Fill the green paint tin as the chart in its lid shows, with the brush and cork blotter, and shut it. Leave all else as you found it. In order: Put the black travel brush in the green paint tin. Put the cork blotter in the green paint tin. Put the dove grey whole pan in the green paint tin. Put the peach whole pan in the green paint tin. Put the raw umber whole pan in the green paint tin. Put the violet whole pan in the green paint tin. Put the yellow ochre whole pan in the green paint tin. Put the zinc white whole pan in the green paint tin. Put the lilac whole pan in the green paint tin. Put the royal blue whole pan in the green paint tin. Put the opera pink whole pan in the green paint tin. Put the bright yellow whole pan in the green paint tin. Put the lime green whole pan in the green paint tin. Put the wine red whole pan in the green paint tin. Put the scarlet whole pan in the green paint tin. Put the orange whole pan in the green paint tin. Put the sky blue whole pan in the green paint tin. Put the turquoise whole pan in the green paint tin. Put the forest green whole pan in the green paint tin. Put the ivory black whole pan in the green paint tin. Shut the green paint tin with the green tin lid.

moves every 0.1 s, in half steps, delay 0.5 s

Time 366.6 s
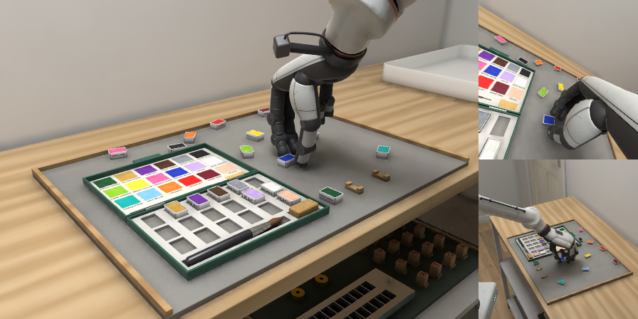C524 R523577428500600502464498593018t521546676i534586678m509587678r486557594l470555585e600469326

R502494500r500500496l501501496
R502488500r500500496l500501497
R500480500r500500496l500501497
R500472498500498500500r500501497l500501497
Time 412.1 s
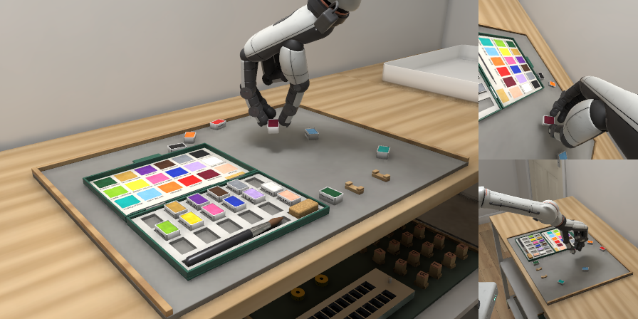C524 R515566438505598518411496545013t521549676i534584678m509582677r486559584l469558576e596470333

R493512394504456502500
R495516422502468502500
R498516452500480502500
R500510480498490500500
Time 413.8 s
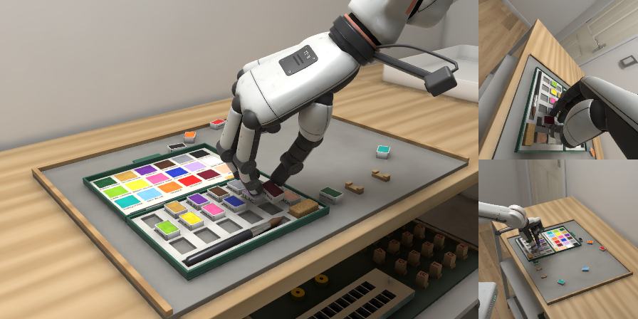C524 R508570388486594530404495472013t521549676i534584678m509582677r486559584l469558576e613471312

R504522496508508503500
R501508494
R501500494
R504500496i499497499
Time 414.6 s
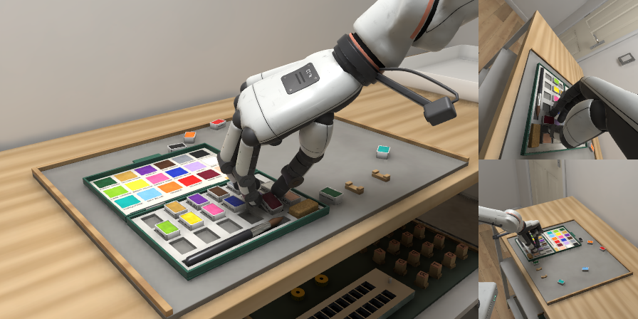C524 R508574387485592535403494477013t522548676i534584678m509582677r486559584l469558576e615471311

Rm500502500
R500498498
R500494498
R500486500i500501500m500502501r500499503l500499502
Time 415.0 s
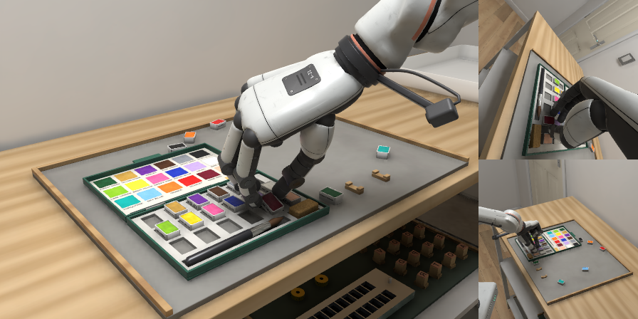C524 R509574387485592535403494476015t521547676i534585678m509582676r486559584l469558576e615472310

R502478500t499500500l501498505
R502474500m500503501l501498505
R502482500r500500503l501499505
Rr500500503l501499503
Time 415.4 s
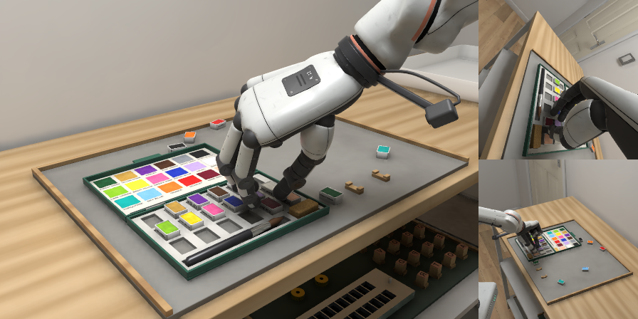C524 R509574387485592535403494476018t522546676i534587678m509584677r486559584l469558576e615472310

Rr500500503
Rr500500503l500500502
R500496504t500497500i500503499m500503500r500500503l500500502
R497488516498504500500t500495500i500505499m500505500r500500503
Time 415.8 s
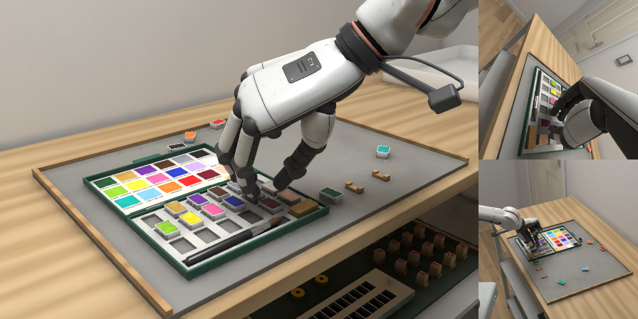C524 R509569387485592535403494476020t521546676i534587678m509587678r486558587l469556580e617472309

R493482533496510498500i500504500r500499502
R486480566492520497500
R480482598488528497500
R476488619486534497500
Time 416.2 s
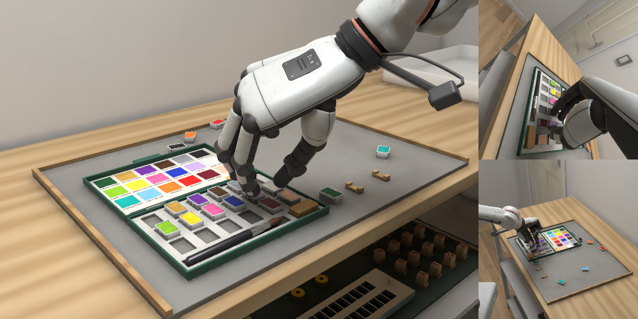C524 R509569387485592535403494476020t521546676i534587678m509588678r486558591l469555584e617472309

R475492627486538497500
R473494629486538499500
R475496629486538501500
R475500629488538501500
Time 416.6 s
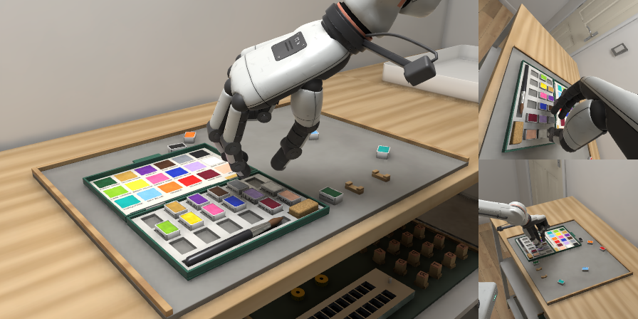C524 R506566397490594532401494487030t521541676i534592678m509592678r486557593l469555585e613471313

R475502631488538503500
R477504626488536505500
R479506626488536505500
R478510620490536505500
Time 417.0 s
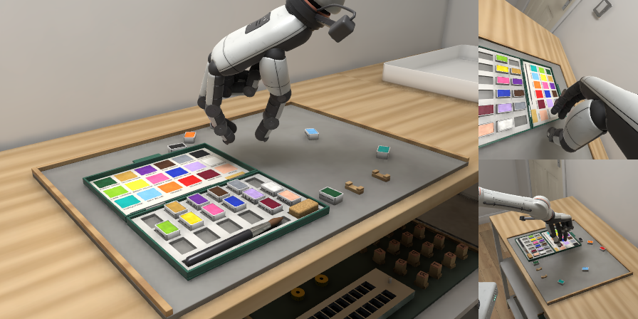C524 R502565423500598520401497515030t521541676i534592678m509592678r486557593l469555585e597470330

R482514610493534507500
R487516581497524506500
R492516549498514504500
R496508520502508504500
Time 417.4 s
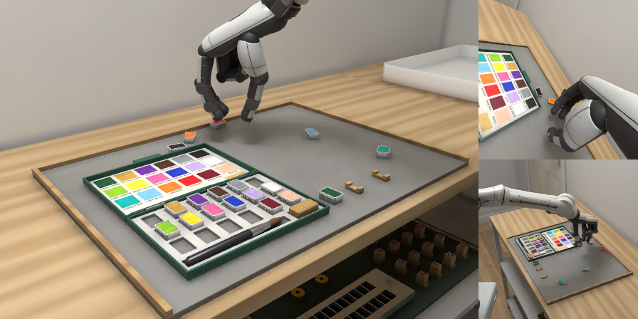C524 R497566451503600508409499542030t521541676i534592678m509592678r486557593l469555585e584475350

hold
hold
hold
hold
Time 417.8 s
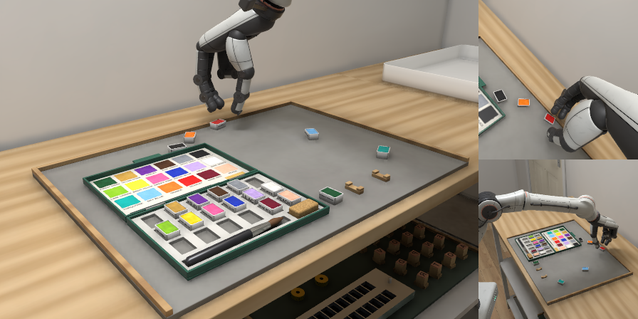C524 R493570471501600499420501560030t521541676i534592678m509592678r486557593l469555585e575485367

hold
hold
R504496498
hold
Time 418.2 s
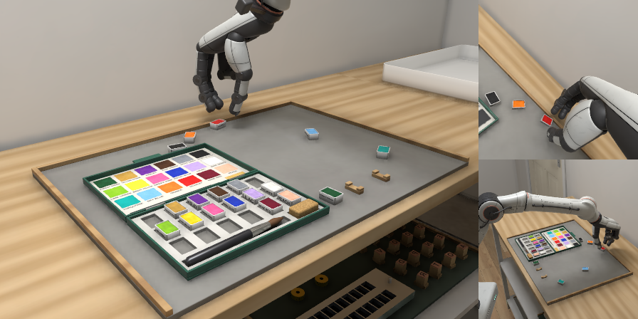C524 R493570473499600500421499562030t521541676i534592678m509592678r486557593l469555585e575486369

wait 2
R502508498500498498500
R502518498
R500522498
R502514498
R504506498
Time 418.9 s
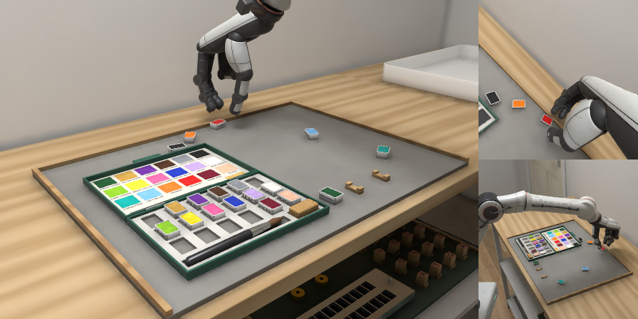C524 R493570473499600501421499562030t521541676i534592678m509592678r486557593l469555585e575486369

R506500497
R513496491
R521496484
R525498482
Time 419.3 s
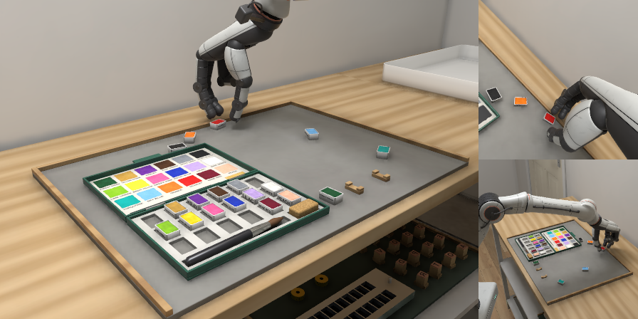C524 R493574473500600501421500561030t521541676i534592678m509592678r486557593l469555585e574487370

R525498482
R525498482
R523498482
R515492489
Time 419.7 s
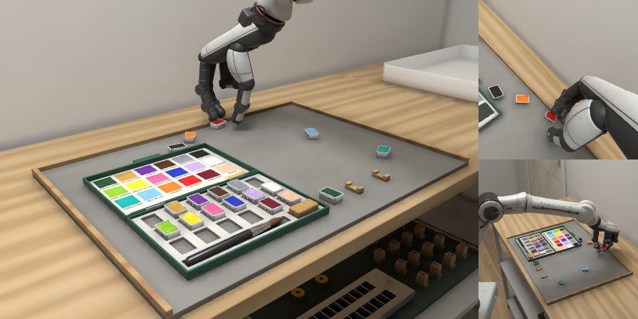C524 R494575471500600501421500561030t521541676i534592678m509592678r486557593l469555585e575486369

R506484495498502500500
R500482502498510500500
R498484504500520500500
R497490506502528500500
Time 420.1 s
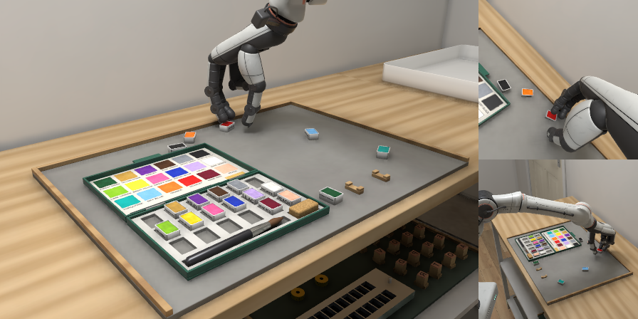C524 R499575468500600501421499561030t521541676i534592678m509592678r486557593l469555585e578483365

R495492507502532500500
R497494506502534500500
R497494506504530502500
R496496504504522502500
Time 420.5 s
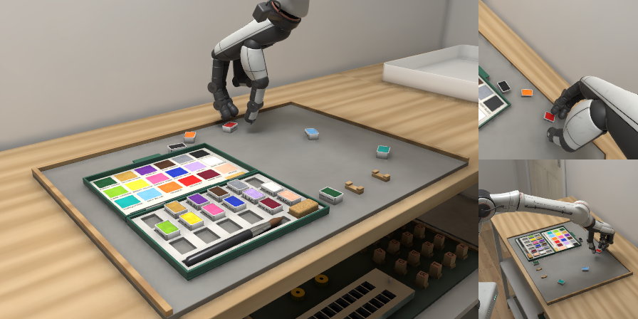C524 R500573467500600500423500563030t521541676i534592678m509592678r486557593l469555585e579482363

R498496502502512500500
hold
hold
hold
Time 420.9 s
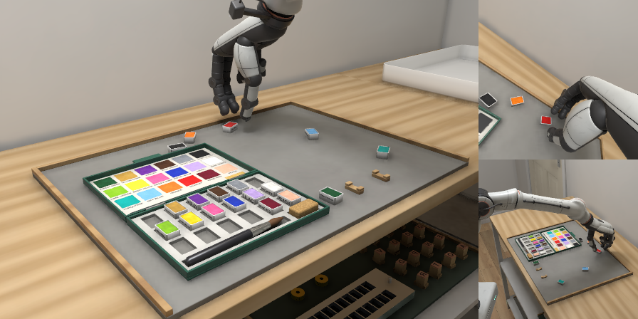C524 R499571469499600501442499581030t521541676i534592678m509592678r486557593l469555585e578481361

R502496500500494500500
R502498502500488500500
R500502504502484500500
R500508502502480500500
